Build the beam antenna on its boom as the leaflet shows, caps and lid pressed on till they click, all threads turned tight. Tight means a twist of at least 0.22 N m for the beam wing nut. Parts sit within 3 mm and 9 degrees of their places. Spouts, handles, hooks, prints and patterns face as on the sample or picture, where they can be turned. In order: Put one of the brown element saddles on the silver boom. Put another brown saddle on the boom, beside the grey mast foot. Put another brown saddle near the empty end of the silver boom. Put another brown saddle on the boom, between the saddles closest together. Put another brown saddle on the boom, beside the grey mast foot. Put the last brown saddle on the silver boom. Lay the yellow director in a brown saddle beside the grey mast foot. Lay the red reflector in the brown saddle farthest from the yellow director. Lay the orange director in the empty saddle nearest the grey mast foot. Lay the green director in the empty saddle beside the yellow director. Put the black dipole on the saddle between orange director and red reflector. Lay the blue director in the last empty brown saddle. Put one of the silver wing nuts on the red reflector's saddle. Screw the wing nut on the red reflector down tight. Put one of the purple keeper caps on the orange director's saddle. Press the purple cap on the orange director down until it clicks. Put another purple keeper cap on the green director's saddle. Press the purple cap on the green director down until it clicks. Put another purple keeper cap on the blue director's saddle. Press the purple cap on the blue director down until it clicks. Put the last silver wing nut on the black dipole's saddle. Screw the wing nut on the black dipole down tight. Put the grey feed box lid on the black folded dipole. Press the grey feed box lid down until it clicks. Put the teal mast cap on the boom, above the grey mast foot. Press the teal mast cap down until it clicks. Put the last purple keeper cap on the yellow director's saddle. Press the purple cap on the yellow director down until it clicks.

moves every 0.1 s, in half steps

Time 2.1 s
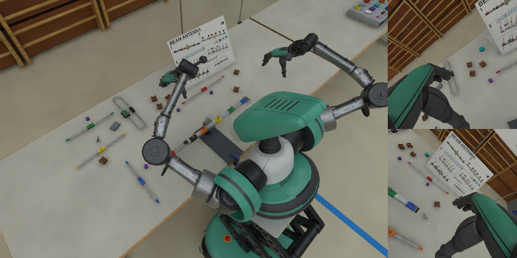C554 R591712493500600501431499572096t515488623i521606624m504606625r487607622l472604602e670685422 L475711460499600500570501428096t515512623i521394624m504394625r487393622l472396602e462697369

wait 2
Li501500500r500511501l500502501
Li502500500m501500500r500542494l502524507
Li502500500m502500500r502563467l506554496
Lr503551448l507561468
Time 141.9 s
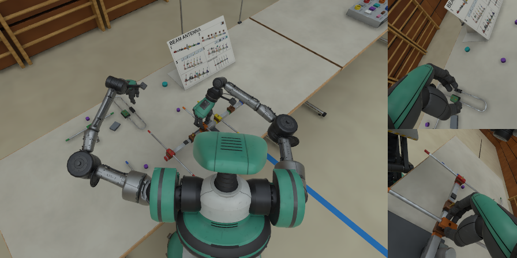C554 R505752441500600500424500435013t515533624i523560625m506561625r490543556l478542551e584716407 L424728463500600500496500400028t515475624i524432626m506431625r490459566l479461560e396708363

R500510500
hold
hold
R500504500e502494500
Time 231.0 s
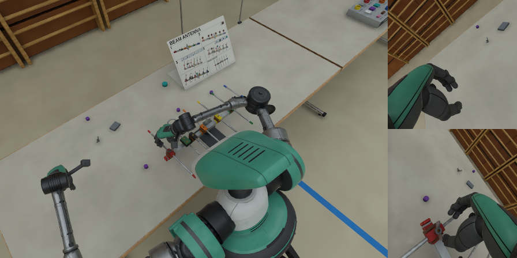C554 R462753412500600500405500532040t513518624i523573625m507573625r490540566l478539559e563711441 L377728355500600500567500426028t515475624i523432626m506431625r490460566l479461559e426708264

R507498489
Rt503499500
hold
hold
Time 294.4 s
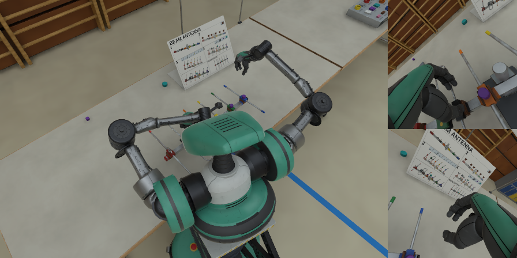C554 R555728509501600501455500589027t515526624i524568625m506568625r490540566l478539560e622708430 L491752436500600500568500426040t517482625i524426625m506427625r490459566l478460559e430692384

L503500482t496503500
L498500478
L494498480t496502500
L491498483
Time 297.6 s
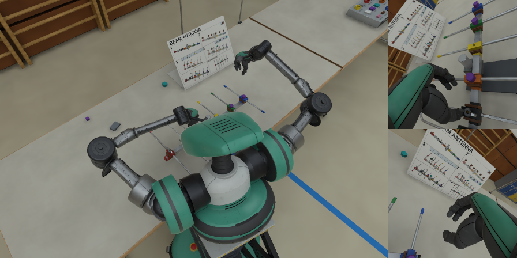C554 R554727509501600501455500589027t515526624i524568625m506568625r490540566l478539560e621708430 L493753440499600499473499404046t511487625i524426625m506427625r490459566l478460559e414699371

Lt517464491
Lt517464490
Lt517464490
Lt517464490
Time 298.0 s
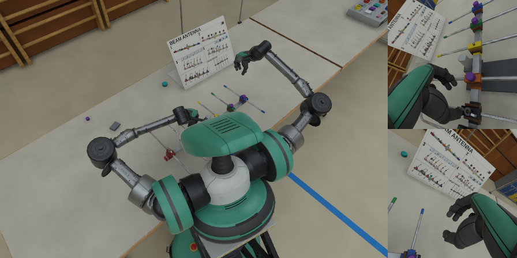C554 R554727509501600501455500589027t515526624i524568625m506568625r490540566l478539560e621708430 L492753440499600499473499404044t512485624i524426625m506427625r490459566l478460559e414699371

Lt518465490
L519496513502500498500
L525496512502504498500
L527496512502506498500t518465490
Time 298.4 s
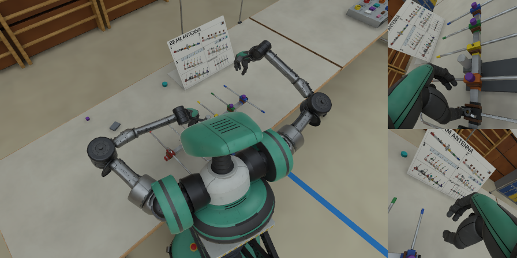C554 R554727509502600501455500589027t515526624i524568625m506568625r490540566l478539560e621708430 L493753440499600499470499405044t512486624i524426625m506427625r490459566l478460559e414699371

L527496510
L525496510t519464490
Lt520464490
hold
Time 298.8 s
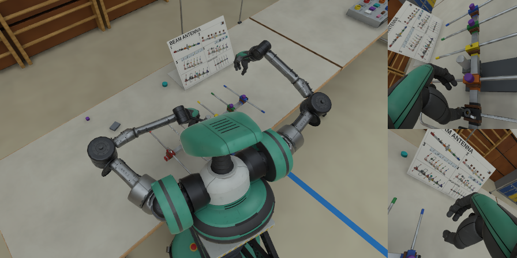C554 R554727509502600501455500589027t515526624i524568625m506568625r490540566l478539560e621708430 L493753440499600499469499405045t511486624i524426625m506427625r490459566l478460559e414699371

Lt521464490
hold
Lt522465490
hold
L519496507
L508496503t523465490
L498496500
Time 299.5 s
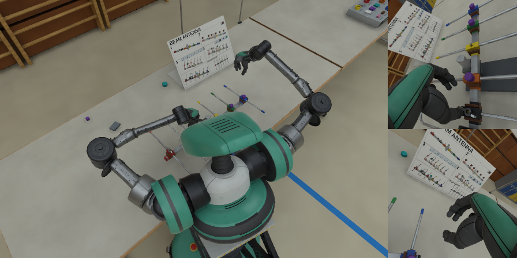C554 R554727509502600501455500589027t515526624i524568625m506568625r490540566l478539560e622708430 L493753440499600500469499405043t514485624i524426625m506427625r490459566l478460559e414700370

L492496497e489496483
L494490496e491494485
L500476500t513473491e499486492
L496464500t511481493i500496500m500496500
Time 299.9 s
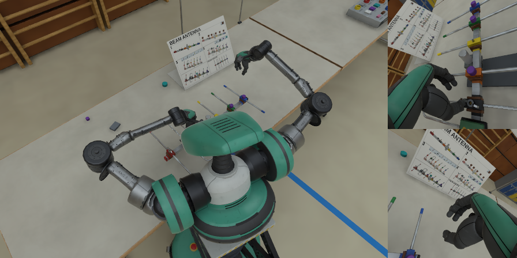C554 R555727509501600501455500589027t515526624i524568625m506568625r490540566l478539560e622708430 L489752438499600500469499405032t524474623i524426625m506427625r490459566l478460559e411699366

L475456494t509491496i500491500m500490500
L448470482500496498500t507503499i500487500m500487500
L418488472500494500500t489525505m500490500
L399504466500494500500t486528505
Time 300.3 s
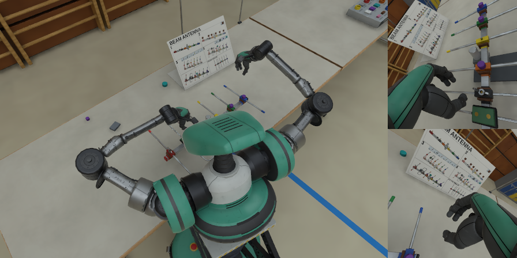C554 R556728509501600501455500590027t515526624i524568625m506568625r490540566l478539560e622708430 L479746435500600501471500404043t531472622i524414625m506414625r490459566l478460559e405699356

L395508464500496500500t485521503e464520402
L399508466500496500500t491511500
L401506465500494500500t495504500
L399506466
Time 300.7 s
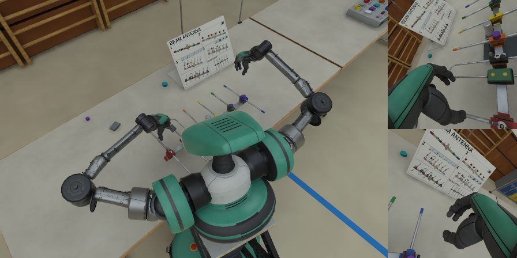C554 R555728509501600501455500589027t515526624i524568625m506568625r490540566l478539560e622708430 L456748427500600501475501403065t516493624i524413625m506413625r490459566l478460559e399705334

L397508466498496500500
L397508466498496500500
L399508466500494502500
L399508466
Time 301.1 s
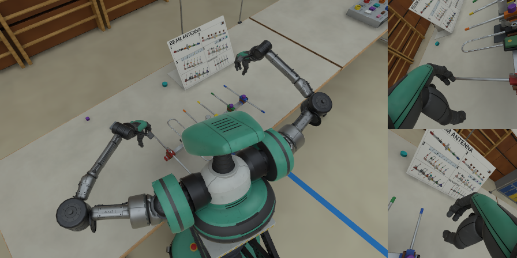C554 R555728509501600501455500589027t515526624i524568625m506568625r490540566l478539560e622708430 L434750420500600501478501402066t515494625i524413625m506413625r490459566l478460559e399710317

L397508466500496500500
L397508466500496500500
L399508466500494500500
L399508466
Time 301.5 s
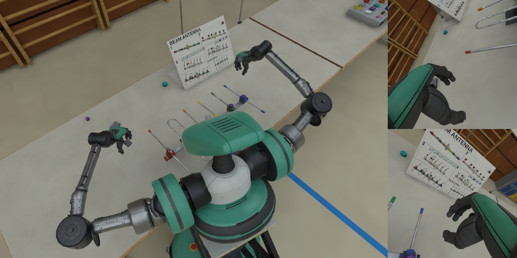C554 R555728509501600501455500589027t515526624i524568625m506568625r490540566l478539560e622708430 L412751412501600501481501402066t515494625i524413625m506413625r490459566l478460559e402713305

L397506466498496502500
L397508466498494502500
L399508466
L399508466500496500500
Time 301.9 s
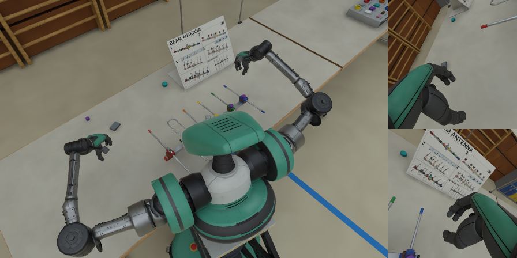C554 R555728509501600501455500589027t515526624i524568625m506568625r490540566l478539560e622708430 L390753405500600500484500401066t515494625i524413625m506413625r490459566l478460559e403714300

L397508466500494502500
L397508466500494502500
L399508466
L397508466500496500500
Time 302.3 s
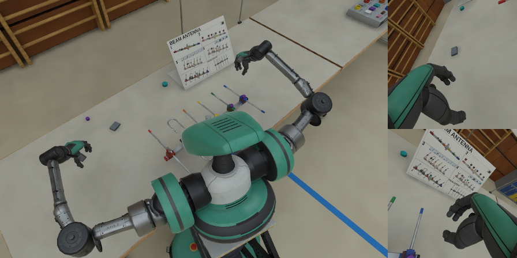C554 R555728509501600501455500589027t515526624i524568625m506568625r490540566l478539560e622708430 L368755397500600500487500401066t515494625i524413625m506413625r490459566l478460559e403714301

L397508466500494502500
L405512467500494502500
L420520472500496502500e488496531
L442528480500496502500e490494525
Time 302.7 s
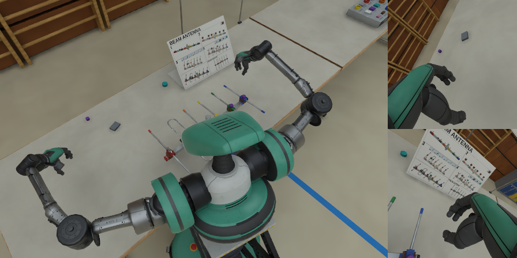C554 R555728509501600501455500589027t515526624i524568625m506568625r490540566l478539560e622708430 L348758391501600500491501400066t515494625i524413625m506413625r490459566l478460559e401714307

L469530490
L492526497
L500512500
hold
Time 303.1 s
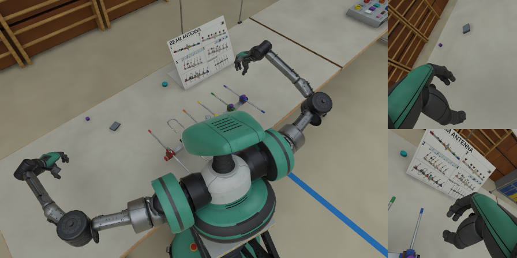C554 R555728509501600501455500589027t515526624i524568625m506568625r490540566l478539560e622708430 L344763389500600501492501400066t515494625i524413625m506413625r490459566l478460559e401714309

hold
B500501497
B498503488
L500500500 B496506474
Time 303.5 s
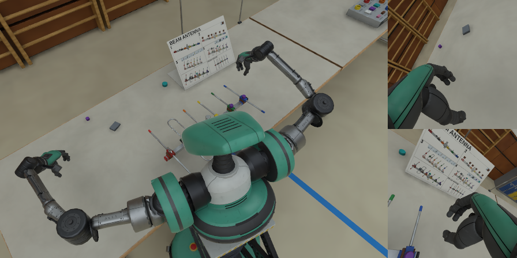C554 R559728508501600501457500590027t515526624i524568625m506568625r490540566l478539560e623708428 L345763393500600501489501401066t515494625i524413625m506413625r490459566l478460559e400714310

B494509459
B493512447
B492514438
B491516431
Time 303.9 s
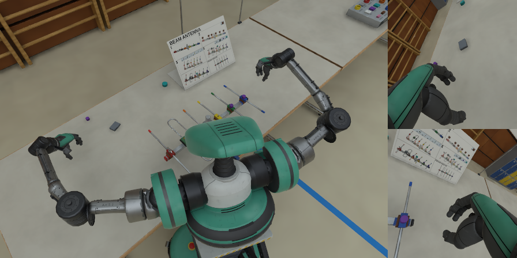C554 R584728496501600501473500596027t515526624i524568625m506568625r490540566l478539560e633708408 L354763418500600501473501404066t515494625i524413625m506413625r490459566l478460559e395714325

B490517427
B490517426
B491517429
B491515434
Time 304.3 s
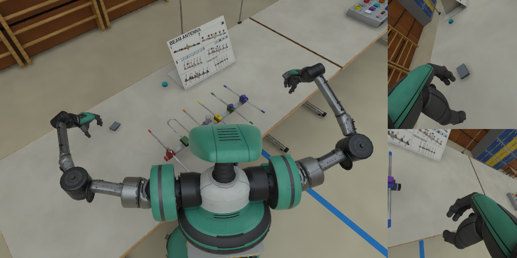C554 R613727474501600501494499600027t515526624i524568625m506568625r490540566l478539560e642708378 L371763447500600501453501412066t515494625i524413625m506413625r490459566l478460559e391714348

B492513443
B494510455
B496507468
B498504482
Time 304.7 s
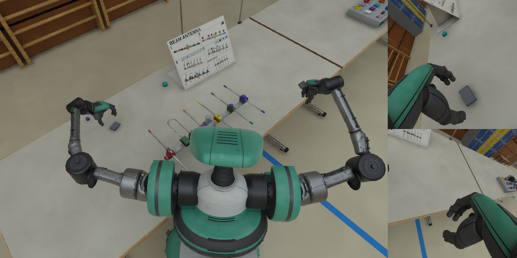C554 R627727459502600500507499600027t515526624i524568625m506568625r490540566l478539560e644708357 L384763462500600501443500418066t515494625i524413625m506413625r490459566l478460559e392714363

hold
hold
hold
hold
L500508502
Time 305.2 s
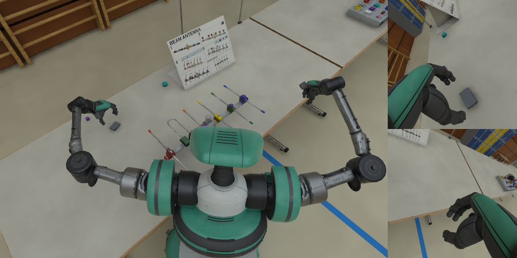C554 R627728458502600500507500600027t515526624i524568625m506568625r490540566l478539560e644708356 L384763462500600501442501418066t515494625i524413625m506413625r490459566l478460559e392714364

L503520508
L503524510
L503522510
hold
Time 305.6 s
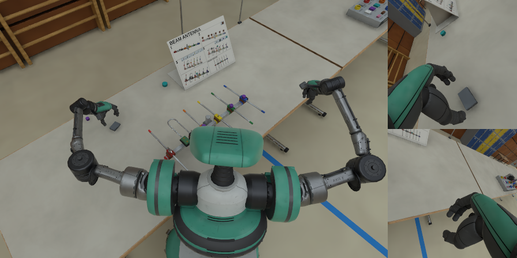C554 R627728458502600500507500600027t515526624i524568625m506568625r490540566l478539560e644708356 L385768464500600500442501418066t515494625i524413625m506413625r490459566l478460559e393715366

L500504500
hold
L500500500
L500500500500498500500
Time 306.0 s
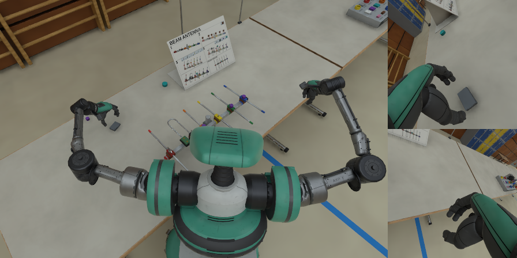C554 R627728458502600500507500600027t515526624i524568625m506568625r490540566l478539560e644708356 L385768464500600501442501418066t515494625i524413625m506413625r490459566l478460559e393715366

L500506502500496500500
L500516502500492500500
L502534504500486500500
L502546504500480500500
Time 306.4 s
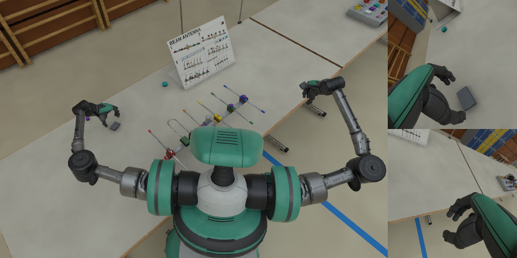C554 R627728458502600500507500600027t515526624i524568625m506568625r490540566l478539560e644708356 L385772465500600501447501415066t515494625i524413625m506413625r490459566l478460559e392715366

L500548504500484500500
L500544502500492500500t500498500i500503500m500503500
L500536502t500497500i499502500m500502500
L500524500t500490499i499505500m500505499r500500498l501500499
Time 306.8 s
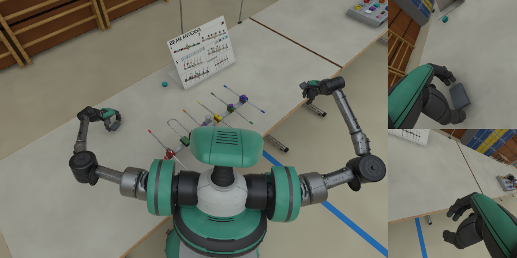C554 R627728458502600500507500600027t515526624i524568625m506568625r490540566l478539560e644708356 L385782466500600500454500411063t515492625i524415625m506415625r490459566l478460559e393717366

L500512498t500499500i500501500m500501500r500500501l501501501
Lt500501500r500500501
L500500500l500500501
Lt500497500i500503500m500503500
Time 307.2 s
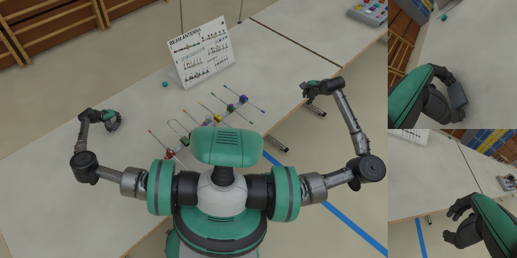C554 R627728458502600500507500600027t515526624i524568625m506568625r490540566l478539560e644708356 L385784465500600500454500411059t515490624i524416625m506416625r490460566l479461560e393717366

Lt500495500i500505500m500505500
Li500505500m500505500
Lt500496500i500505500m500505500
Lt500496500i500505500m500505500
Lt500501500i500501500m500501500
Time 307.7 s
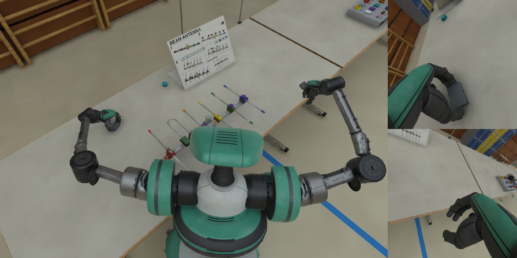C554 R627728458502600500507500600027t515526624i524568625m506568625r490540566l478539560e644708356 L385784465500600500454500411049t515487625i524422625m506422626r490459566l479461560e393717366

Lt500492499i500502500m500503499r500500499l500500499
Lt501484498i499506499m500506498r500500497l500500497
Lt501478496i499509498m500509497l501500497
Lr500500497
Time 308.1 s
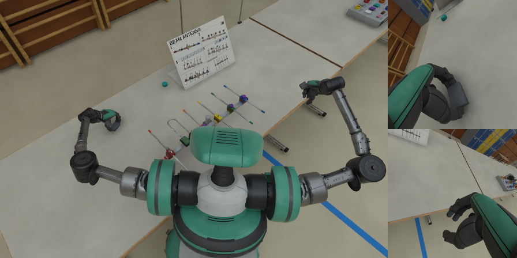C554 R627728458502600500507500600027t515526624i524568625m506568625r490540566l478539560e644708356 L385784465500600500454500411047t515485624i524423625m506423625r490460564l479461557e393717366

Lt501479496i499511499m500511498r500500497l501499498
Li499511499l500500498
Lr500500497l500500498
L500496500t502479496r500500497l500500498
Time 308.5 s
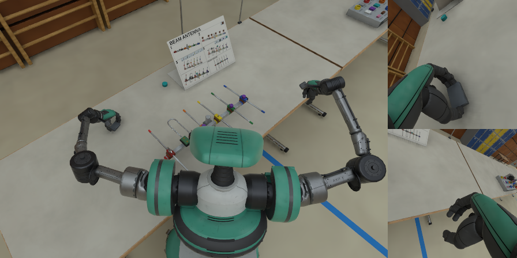C554 R627728458502600500507500600027t515526624i524568625m506568625r490540566l478539560e644708356 L385784465500600500454500411047t515484624i524423625m507423625r491460560l479460555e393717366

L500484500
L502470498500502500500m499511497r499499497l500499498
L507446489500510500500
L514426479500520500500
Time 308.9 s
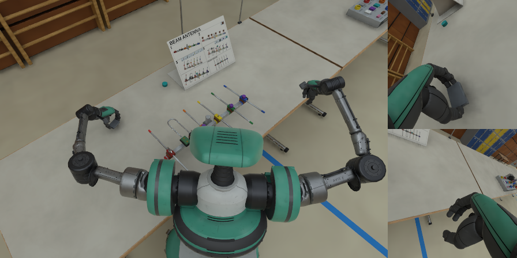C554 R627728458502600500507500600027t515526624i524568625m506568625r490540566l478539560e644708356 L386775464500600501450501414047t515484624i524423625m506423625r490459557l478459552e392716365

L523414466500534500500r500499499l500499499
L535412455500546500500
L552422452500554500500
L571438452500556500500r500499499l500500499
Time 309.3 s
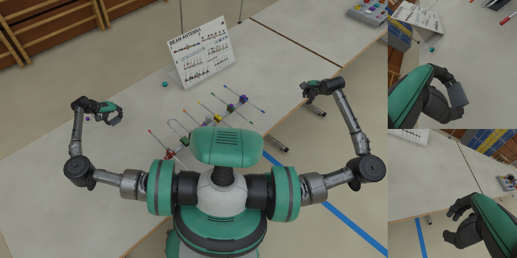C554 R627728458502600500507500600027t515526624i524568625m506568625r490540566l478539560e644708356 L395758455499600501424500435047t515484624i524423625m506423625r490458557l478458552e391714360

L589458459500554498500
L599474462498552498500
L606482464498552500500
L608484464498552500500
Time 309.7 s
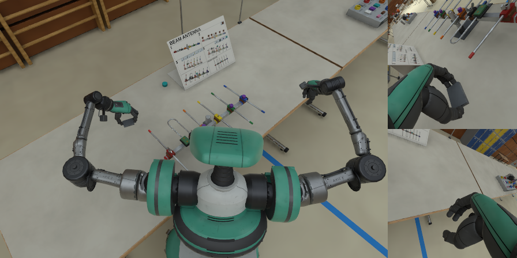C554 R627728458502600500507500600027t515526624i524568625m506568625r490540566l478539560e644708356 L416752447499600501405500469047t515484624i524423625m506423625r490457556l478459551e391713359

L606486464498552498500
L606486464498552498500
L608486464500550498500e506492528
L606486464500550498500e509488535
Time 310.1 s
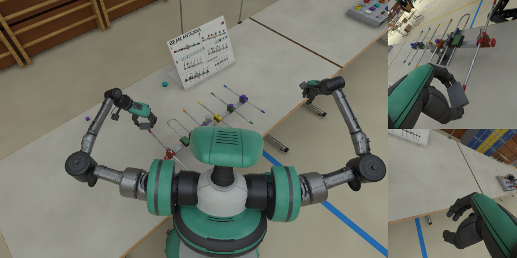C554 R627727458502600500507500600027t515526624i524568625m506568625r490540566l478539560e644707356 L438749439500600501400500506047t515484624i524423625m506423625r490457556l478459551e392713363

L605484462500550498500e513488541
L604486464498550500500e518488551
L604484466498550500500e522488554
L604484464500550498500
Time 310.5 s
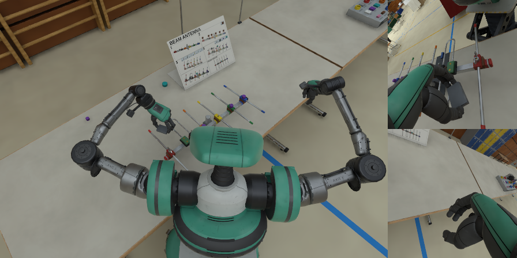C554 R627728458502600500507500600027t515526624i524568625m506568625r490540566l478539560e644708356 L461746432499600501409499542047t515484624i524423625m506423625r490457556l478459551e396710374

L602484464500550498500
L598486464500548500500
L584488471500540500500
L566492477498532498500e536488547
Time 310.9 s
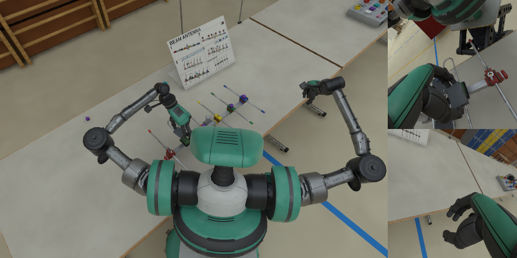C554 R627728458502600500507500600027t515526624i524568625m506568625r490540566l478539560e644707356 L480743425500600501428499569047t515484624i524423625m506423625r490457556l478459551e404708387

L541506485498520498500
L517516493500508500500
L504514498
hold
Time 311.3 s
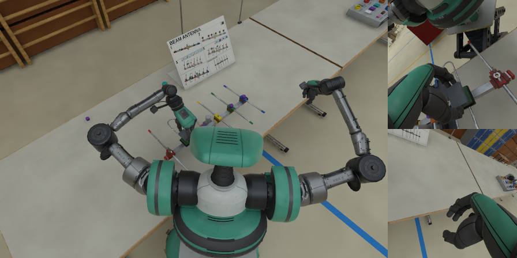C554 R627727458502600500507500600027t515526624i524568625m506568625r490540566l478539560e644708356 L484746423500600500432499574047t515484624i524423625m506423625r490457556l478459551e407708391

hold
L500498500
hold
L502504496500502500500
L505512492
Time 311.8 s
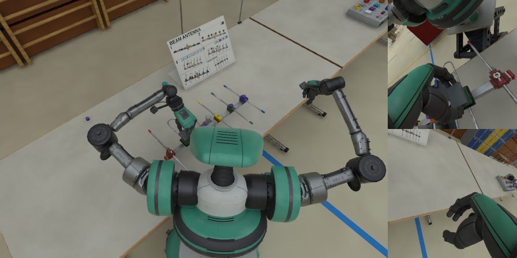C554 R627728458502600500507500600027t515526624i524568625m506568625r490540566l478539560e644708356 L484747423500600500433499574047t515484624i524423625m506423625r490457556l478459551e407708391

L503518492500502500500t500479496
L502522496
L500524498
L500524500
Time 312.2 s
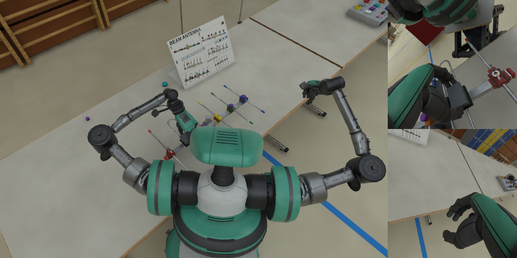C554 R627728458502600500507500600027t515526624i524568625m506568625r490540566l478539560e644708356 L485751422500600500433499575047t514484624i524423625m506423625r490457556l478459551e407710391

L500522500
L500518500
L500510500
hold
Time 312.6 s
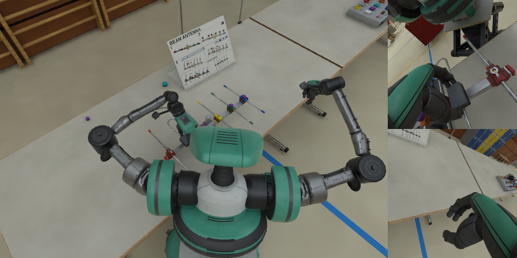C554 R627728458502600500507500600027t515526624i524568625m506568625r490540566l478539560e644708356 L485755422500600500433500575047t514484624i524423625m506423625r490457556l478459551e406711391

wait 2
Lt501489499i500505499m500505499
Lt500501500i500501500m500501500
Li500499500m500499500
Lt500501500i500498500m500498500
Lt500501500i500498500m500498500
Lt500502500i500497500m500497500
Lt500504500i500496500m500496500r500500503l500501503
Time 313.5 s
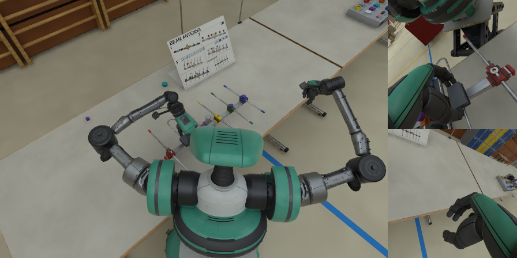C554 R627728458502600500507500600027t515526624i524568625m506568625r490540566l478539560e644708356 L485755422500600500433500575053t514487624i524420625m506420625r490457556l478459551e406711391

Lt500503500r500501504
Lr500503504l501502506
Lt501500500r500502505
Lr500500504l500500503
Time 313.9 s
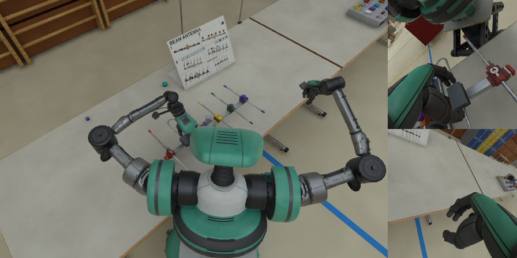C554 R627728458502600500507500600027t515526624i524568625m506568625r490540566l478539560e644708356 L485755422500600500433500575059t514490624i524417625m506417625r490460561l478461556e406711391

Lr500500504l500500502
Lr500500502
Lr500500502l501500501
Ll501500501
L500492500
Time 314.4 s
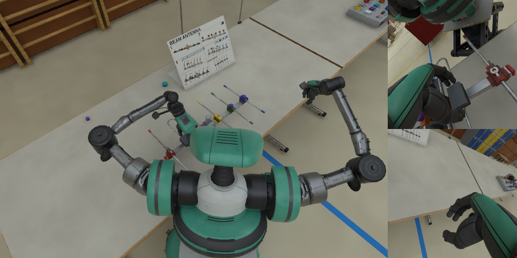C554 R627728458502600500507500600027t515526624i524568625m506568625r490540566l478539560e644708356 L485755422500600500433500575058t515490624i524417625m506417625r490460565l479461559e406711391

L500482498
L505476492
L516480479
L526488470e502490502
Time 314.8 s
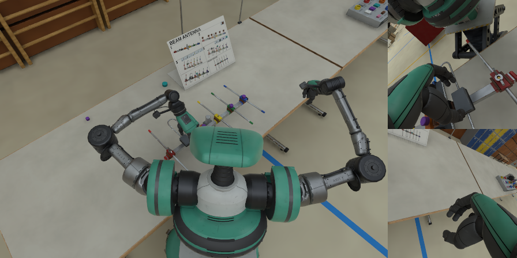C554 R627728458502600500507500600027t515526624i524568625m506568625r490540566l478539560e644708356 L487751419500600501433499575058t515490624i524417625m506417625r490460566l479461559e407710391

L528500468e500494500
L520512474
L509522489
L502526498
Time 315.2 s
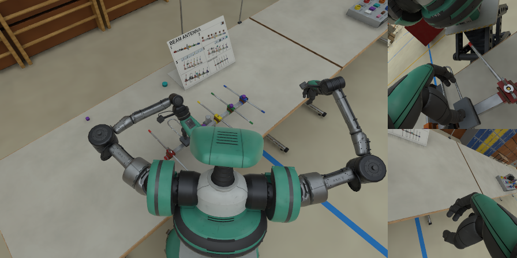C554 R627727458502600500507499600027t515526624i524568625m506568625r490540566l478539560e644708356 L491752415499600501433499574059t516491624i524417625m506417625r490460566l479461559e407709392

L498530502
L498536502
L496538504t499498501
L496540504t498497501
